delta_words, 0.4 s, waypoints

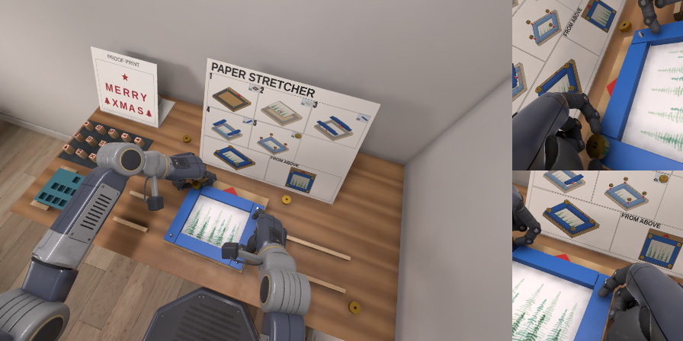R 6 624 153, -40 90 15, 35 0 94, 45, tips 17 6 123, 15 90 124, 6 43 74, -10 40 66, -22 39 59. L -143 635 284, 0 100 0, -90 0 -44, 14, tips 10 -28 106, 25 -67 108, 6 -45 69, -10 -42 61, -21 -40 56. Base. Camera 1470, 3 88 47, 100 -4 0

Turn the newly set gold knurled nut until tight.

R left 1 down 9 near 3 tipnear 1 close 16t498503500i499494500m500500500r500500500l500500500 L right 0 close 14t509495498i494507498m500500499r500500499l500500500 B500500500
